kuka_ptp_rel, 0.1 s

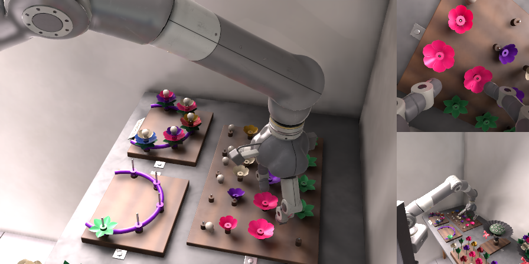R joints 52 58 33 76 -49 67 -108, 618 -351 872, 0 4 -100, 27 96 4, 63, tips 0 -44 176, 30 125 157, 0 42 178, -30 125 157. Torso joints 775. Base. Camera 125 -850 1565, 43 67 -61, 84 -54 0

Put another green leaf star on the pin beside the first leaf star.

PTP_REL {A1 -2.05, A2 3.21, A3 -0.74, A4 -6.37, A5 -0.46, A6 2.93, A7 -2.39}
GRIP(63.5)
